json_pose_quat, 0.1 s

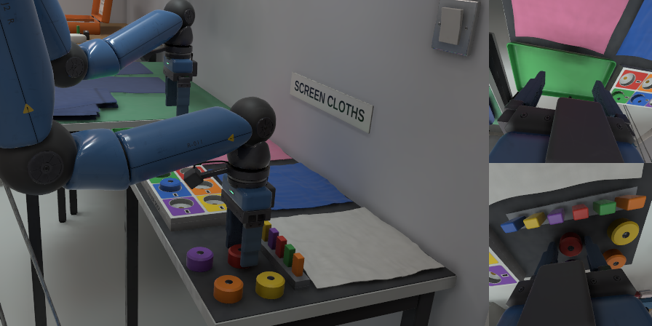R 455 -143 26, 0 0 -100, 2 -100 0, 54. L 492 407 130, 0 0 -100, 0 -100 0, 94. Base. Camera 127 -882 472, 38 86 -34, 92 -38 7
{"right": {"position": [0.455, -0.143, 0.026], "rotation": [0.001, -1.000, -0.008, 0.000], "gripper": 0.054}, "left": {"position": [0.492, 0.407, 0.130], "rotation": [0.000, 1.000, 0.000, 0.000], "gripper": 0.094}, "base": [0.000, 0.000, 0.000]}

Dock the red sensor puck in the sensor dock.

{"right": {"position": [0.456, -0.143, 0.026], "gripper": 0.014}}
